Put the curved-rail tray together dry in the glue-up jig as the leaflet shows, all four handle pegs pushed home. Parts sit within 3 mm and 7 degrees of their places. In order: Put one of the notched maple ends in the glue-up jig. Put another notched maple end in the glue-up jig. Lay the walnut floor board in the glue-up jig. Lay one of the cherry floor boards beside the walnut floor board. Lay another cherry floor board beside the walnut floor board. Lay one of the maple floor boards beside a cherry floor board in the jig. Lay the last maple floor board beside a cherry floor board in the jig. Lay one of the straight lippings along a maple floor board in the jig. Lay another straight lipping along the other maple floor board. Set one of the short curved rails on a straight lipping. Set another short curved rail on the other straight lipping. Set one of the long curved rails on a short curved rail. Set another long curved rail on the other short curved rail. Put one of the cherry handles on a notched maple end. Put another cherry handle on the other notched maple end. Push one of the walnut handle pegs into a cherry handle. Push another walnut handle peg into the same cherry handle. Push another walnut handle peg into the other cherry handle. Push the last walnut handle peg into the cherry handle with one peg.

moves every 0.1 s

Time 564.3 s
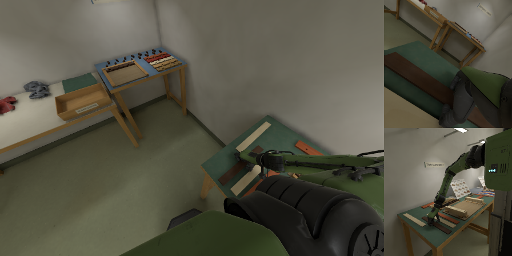C551 R569676324500600500440501580025t516518606i517573608m506544574r490540566e617571273 E477552

Rt501505500i501495500
Rt500501500i500498500
Rt500502499i500498499m500500499r500500499
Rt500505499i500495498m500500497r500500497
Rt500507498i501493497
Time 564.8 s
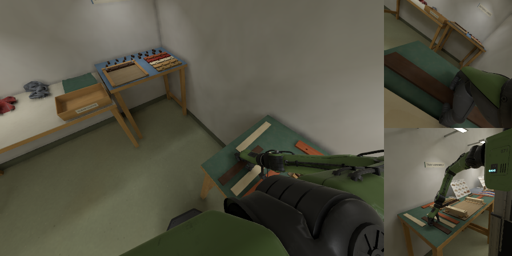C551 R569676324500600500440501580022t516520607i517571607m506544572r490540564e617571273 E477552

Rm500500497r500500497
Rt501508498i502491497m500500497r500500497
Rm500500497r500500497
Ri501491497m500500497r500500497
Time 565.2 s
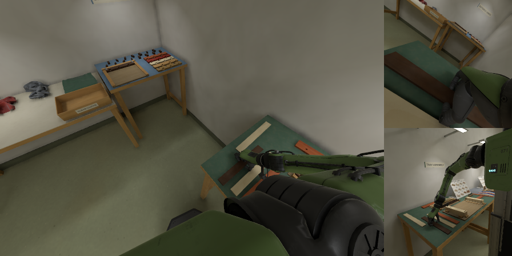C551 R569676324500600500440501580022t517521607i517571607m506544569r490540561e617571273 E477552

Ri501491497r500498499
Rt500506498m500500498r500498499
Rr500498499
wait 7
R500499500
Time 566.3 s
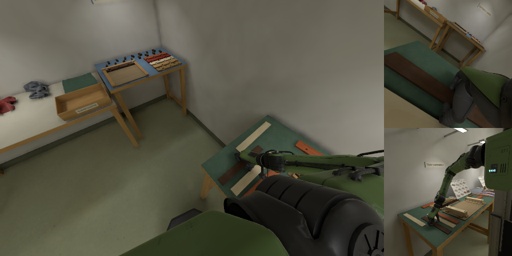C551 R569676324500600500440500580022t516521607i517571608m506544566r490538558e617571273 E477552

R500492500e500493498
R500483500e500484499
R500477499e500477501
R500476499e500477500
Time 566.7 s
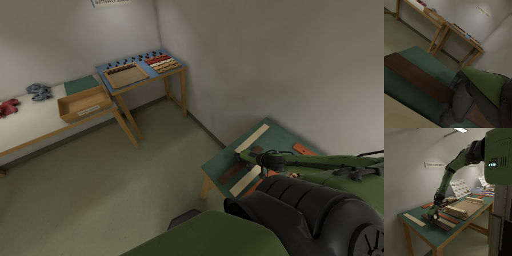C551 R569676324500600500440500580022t517521607i517571608m506544566r490538558e616571272 E477552

R500481499e500481499
R500489500e500489499
hold
hold
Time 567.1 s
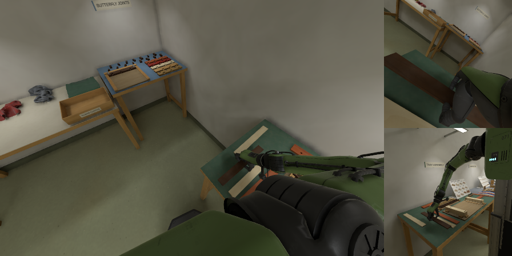C551 R569676324500600500440500580022t517521607i517571608m506544566r490538558e616571272 E477552

hold
hold
R497496502500495500500
R495492506501489500500
R493489508501485500500
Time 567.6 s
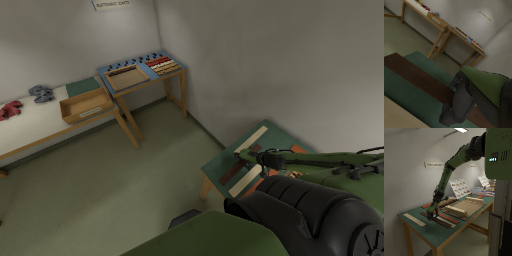C551 R568674326500600501434500575022t517521607i517571608m506544566r490538558e616569276 E477552

R491488509501483500500
R491487510501483499500
R491487510501483499500
R491487509501482500500
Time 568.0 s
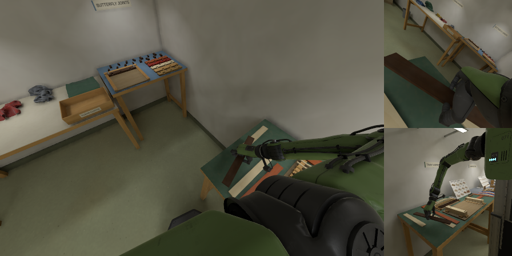C551 R565669330501600502417499556022t517521607i517571608m506544566r490538558e613561286 E477552

R491487509501482500500
R491487510501482500500
R491487510502483500500
R491486510502483500500
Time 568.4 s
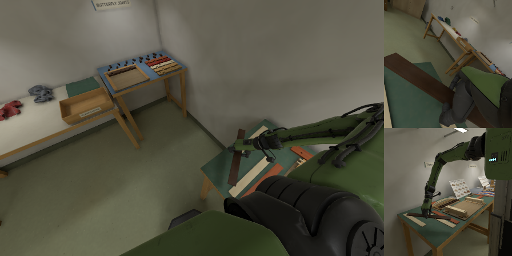C551 R561663334500600504405498532022t517521607i517571608m506544566r490538558e609554296 E477552

R492485509501482500500
R492485509501482499500
R491485509502483499500
R491485510502483500500
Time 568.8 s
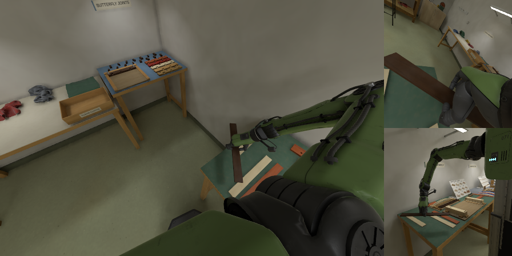C551 R558658338499600506400499509022t517521607i517571608m506544566r490538558e602548306 E477552

R492485510501483500500
R492485509501482500500
R491485509501482500500
R491484510501482500500
